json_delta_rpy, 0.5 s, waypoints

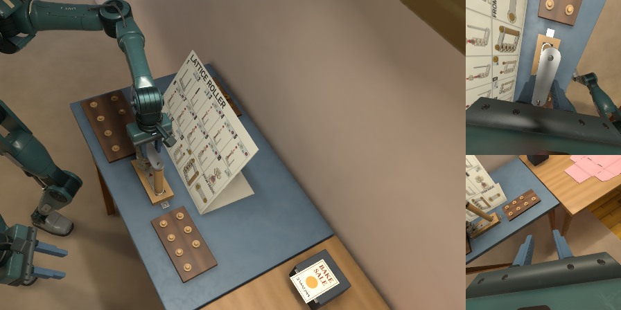R 540 -256 217, 62 35 -71, 50 -87 0, 39. L 547 136 165, 0 0 -100, -61 -80 0, 31. Base. Camera 904 -462 1131, -12 58 -81, 92 37 13

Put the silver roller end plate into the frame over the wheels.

{"right": {"position": {"x": 0.4, "y": 0.0, "z": -0.3}}, "left": {"position": {"x": -0.5, "y": 1.2, "z": -0.9}, "rotation": {"roll": 0.1, "pitch": 0.2, "yaw": 0.0}, "grip": 0.00}, "base": {"forward": 0.1, "left": -0.1, "turn_left": 0.0}}
